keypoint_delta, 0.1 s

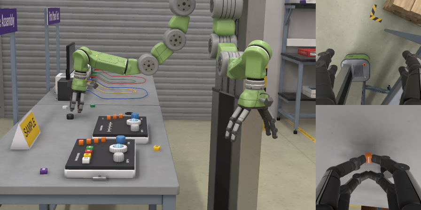R -379 482 2185, -14 99 -4, 29 1 -96, 5, tips 18 -10 145, 18 12 146, -18 4 145, -18 -4 144. L 305 390 1443, 0 100 0, -94 0 -34, 126, tips 18 74 147, 18 -74 147, -18 -74 147, -18 74 147. Base. Camera 518, 0 20 98, 100 -2 0

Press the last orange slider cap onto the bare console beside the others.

R514471477503499495499499505t500539470i500447448m500451448r500549450 L500500500 B500500500
